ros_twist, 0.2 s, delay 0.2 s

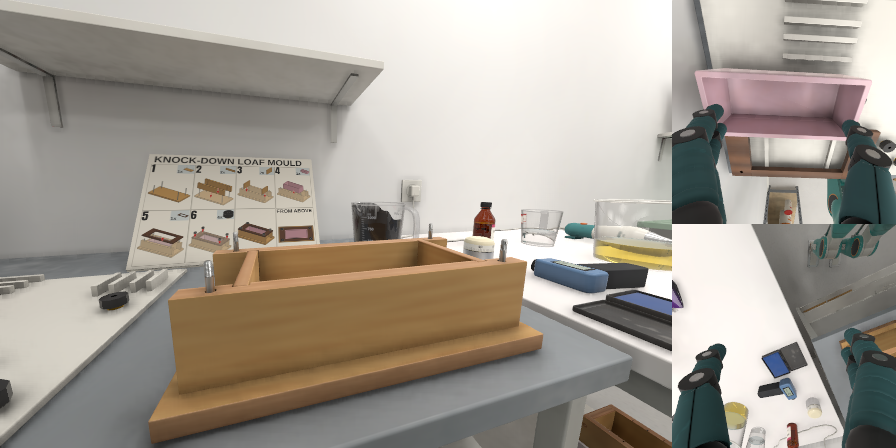R 317 -369 257, 0 -1 -100, 1 100 -1, 126, tips 0 -75 146, 12 74 147, -12 74 147. L 339 640 129, 0 -1 -100, 37 -93 0, 126, tips 0 75 145, 12 -74 147, -12 -74 147. Base. Head 7 9. Camera 196 11 173, 98 11 -15, 12 -99 0

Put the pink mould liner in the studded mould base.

right_twist: {linear: {x: 0.000, y: 0.000, z: 0.000}, angular: {x: 0.00, y: 0.00, z: 0.00}}
right_gripper: {position: 0.126}
right_thumb: {thumb_x: 0.000, thumb_y: 0.000, thumb_z: 0.000}
right_index: {index_x: 0.000, index_y: 0.000, index_z: 0.000}
right_middle: {middle_x: 0.000, middle_y: 0.000, middle_z: 0.000}
left_twist: {linear: {x: 0.000, y: 0.000, z: 0.000}, angular: {x: 0.00, y: 0.00, z: 0.00}}
left_gripper: {position: 0.126}
left_thumb: {thumb_x: 0.000, thumb_y: 0.000, thumb_z: 0.000}
left_index: {index_x: 0.000, index_y: 0.000, index_z: 0.000}
left_middle: {middle_x: 0.000, middle_y: -0.006, middle_z: 0.002}
cmd_vel: {linear: {x: 0.000, y: 0.000}, angular: {z: 0.00}}
head: {pan: 0.00, tilt: 0.00}
